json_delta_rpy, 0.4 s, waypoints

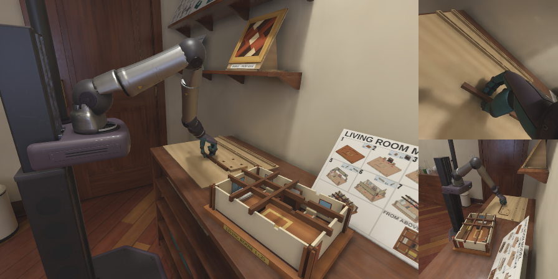R 560 133 26, 0 0 -100, 100 2 0, 20, tips 15 29 124, 24 64 125, 6 64 125, -10 40 64, -21 39 59. Base. Camera 71 -766 460, 46 83 -32, 88 -48 2

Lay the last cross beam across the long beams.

{"arm": {"position": {"x": 2.4, "y": -56.4, "z": -0.9}, "rotation": {"roll": 0.0, "pitch": 0.1, "yaw": 1.4}, "thumb": {"thumb_x": -0.1, "thumb_y": 0.2, "thumb_z": 0.0}, "index": {"index_x": 0.0, "index_y": 0.4, "index_z": 0.1}, "middle": {"middle_x": 0.0, "middle_y": 0.1, "middle_z": 0.0}, "ring": {"ring_x": 0.0, "ring_y": 0.0, "ring_z": 0.8}, "little": {"little_x": 0.3, "little_y": 0.1, "little_z": 0.2}}, "base": {"forward": 0.0, "left": -0.1, "turn_left": 0.0}}
